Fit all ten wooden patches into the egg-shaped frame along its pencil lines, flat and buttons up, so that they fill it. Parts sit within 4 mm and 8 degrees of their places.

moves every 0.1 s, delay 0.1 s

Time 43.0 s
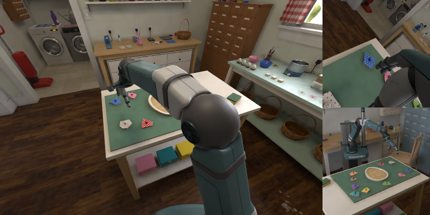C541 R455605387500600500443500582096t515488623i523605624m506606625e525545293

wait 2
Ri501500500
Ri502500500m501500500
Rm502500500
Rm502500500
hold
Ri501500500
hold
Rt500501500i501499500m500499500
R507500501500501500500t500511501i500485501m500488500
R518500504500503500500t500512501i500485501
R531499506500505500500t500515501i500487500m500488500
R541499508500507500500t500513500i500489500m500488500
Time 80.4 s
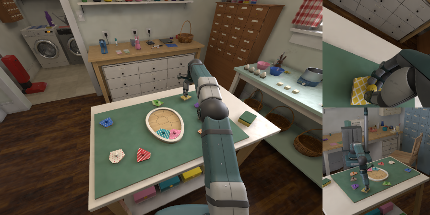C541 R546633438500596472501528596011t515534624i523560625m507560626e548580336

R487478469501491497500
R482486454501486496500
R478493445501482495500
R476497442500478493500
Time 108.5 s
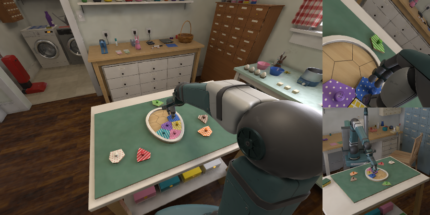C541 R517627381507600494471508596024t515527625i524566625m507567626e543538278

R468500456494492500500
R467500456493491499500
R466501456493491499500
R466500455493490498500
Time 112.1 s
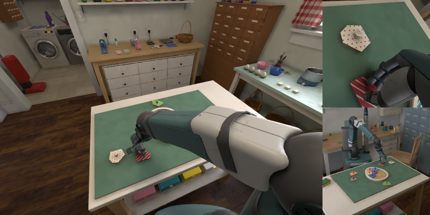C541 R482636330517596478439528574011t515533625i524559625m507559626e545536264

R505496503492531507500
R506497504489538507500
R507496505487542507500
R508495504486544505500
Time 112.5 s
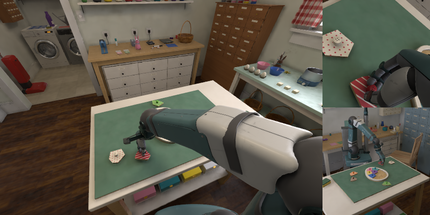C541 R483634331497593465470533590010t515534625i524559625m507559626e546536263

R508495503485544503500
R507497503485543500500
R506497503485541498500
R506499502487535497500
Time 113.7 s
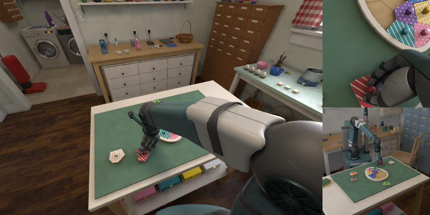C541 R484635331454580462557560556012t515531625i523558625m507557625e542536268

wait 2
R499502499t500503500
R499501499500499500500t500501500m500501500
R500498500503493502500t500498500i500502500m500502500
R500496501508485504500t500496500i500505500m500505500
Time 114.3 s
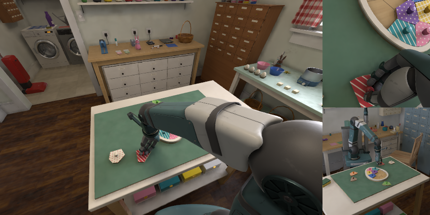C541 R484636331454580462556560557010t515533625i523558625m507557625e541536268

R499496501513475506500t500491499i500509500m500511499
R498497501518467506500t500494500m500509500
R497499500521461504500
R496499499523458501500
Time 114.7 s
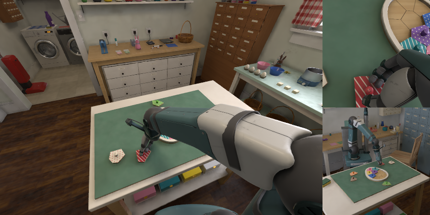C541 R483635331461584462530551581024t515526624i523565625m507566625e546536263

R495499498524456498500
R494499497524456495500t500501499
R495501496521459492500
R495503496517463490500t500501500
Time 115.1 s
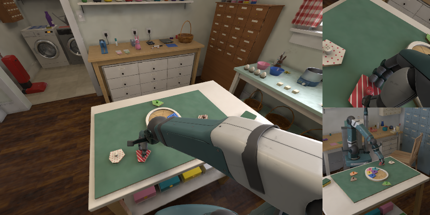C541 R482635331487597478467517593026t515526624i524567625m507567625e550536258

R496503496513471490500
R497502497509479492500
R499501498504489496500
hold
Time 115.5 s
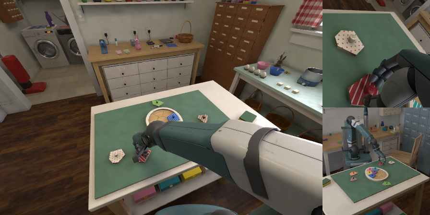C541 R482636331504600492437509577026t515526625i524567625m507567625e550536257

hold
R500500499500500500500
hold
Rt500506500i500497501m500495500
R499500500
R499500499500499500500t500506500i500496500m500495500
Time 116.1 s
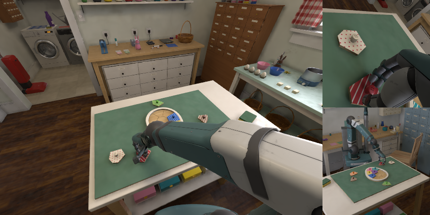C541 R482636330506600493435509575022t515529625i524566626m507565625e550536257

R499500499t500505500i500494500m500495500
Rt500505500i500494500m500495500
Rt500505500i500495500m500495500
Rt500501500i500493500m500499500
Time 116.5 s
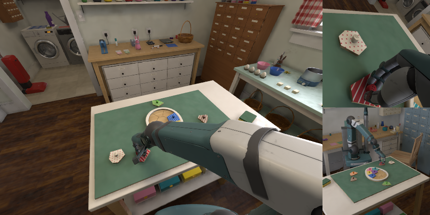C541 R481636330506600494434509575011t515534625i524560626m507560626e550536257

Rt500504498i500498499m500499499
hold
hold
hold
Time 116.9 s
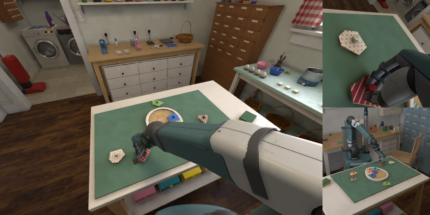C541 R482636330506600493434509575010t515534624i524559626m507560625e550536257

hold
R500499500
R500493500
R501486502500501500500
R506479512500504500500
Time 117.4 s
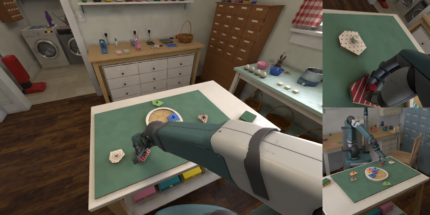C541 R482635330506600493434509575010t515535624i524560626m507560625e551536257

R511477524500507500500
R518484539500510500500
R523492551501513500500
R527497558501513500500
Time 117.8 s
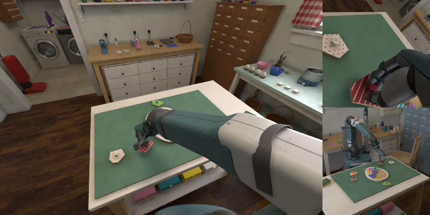C541 R485627339505600493441509581010t515535624i524560626m507560625e550536257

R529499559501513499500
R529500559501512499500
R529500560502511500500
R530500560502510500500
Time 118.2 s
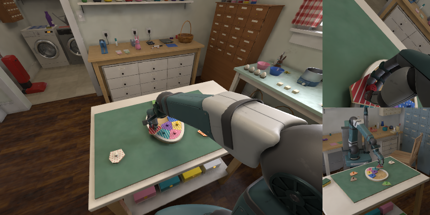C541 R494626360504600492455509589010t515535624i524560626m507560625e543536269

R530500558501509499500
R528501554501508499500
R525501550502507500500
R520500539501506500500
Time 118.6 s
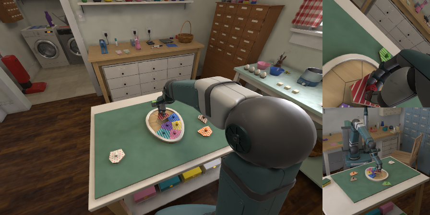C541 R506626386504600492470508595010t515535624i524560626m507560625e540539284

R515500527501504500500
R509500514
hold
hold
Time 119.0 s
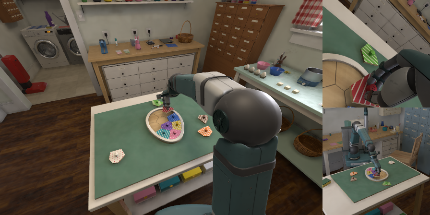C541 R512626398503600493476508597010t515535624i524560626m507560625e540542293

hold
hold
R500500500
R500500501
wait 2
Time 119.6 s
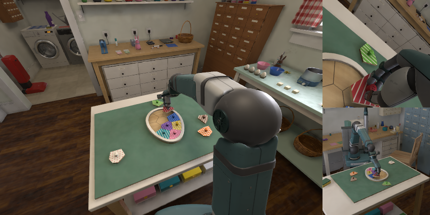C541 R512626398503600494476507597010t515535624i524560626m507560625e540542293

hold
R501506498502501501500
R502511497503501501500
R502513498503501501500
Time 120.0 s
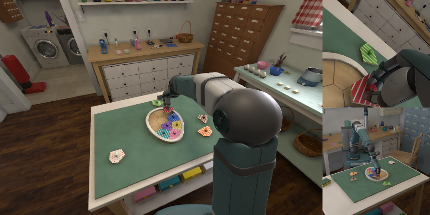C541 R513628398503600495476505597010t515535624i524560626m507560625e540542293

R500512500
R500511500t501503500i499498499m500497499
R500507500
R501506500
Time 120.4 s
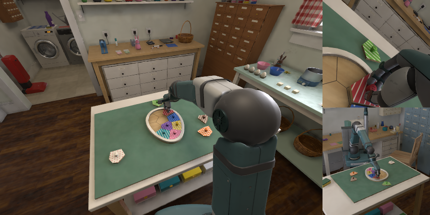C541 R513632398502600497477503597010t515534625i524559625m507559625e540542293

R501505500
hold
R500501500
R500501500
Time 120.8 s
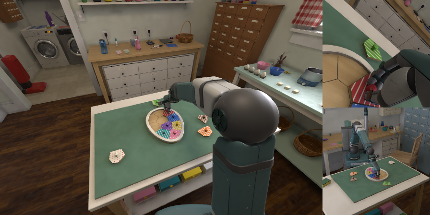C541 R513634398502600497477503597010t515534625i524559625m507559625e540543294

hold
Rt501503499i500499500m500499500
Rt500501500
Rt500499500i500501500m500501500
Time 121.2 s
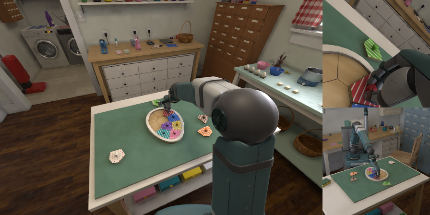C541 R513634398502600497477503597010t516534625i524560625m507559625e540543294

Rt500496500i500503500m500503500
Rt500495500i500505500m500505500
Rt500493500i500507500m500507500
Rt500495500i500504500m500505500
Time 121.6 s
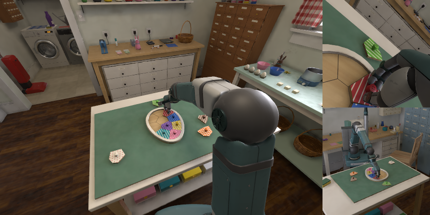C541 R513634398502600497477503597018t515530625i524563625m507563625e540543294

hold
Rt500500499
hold
R500499500
R500493500
R502487500
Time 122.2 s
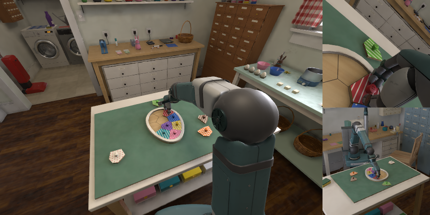C541 R513634398502600497477503597024t515527624i524566625m507567625e540543294

R508484499499502500500
R517484498498504500500
R530488496497506500500
R540493494496508499500
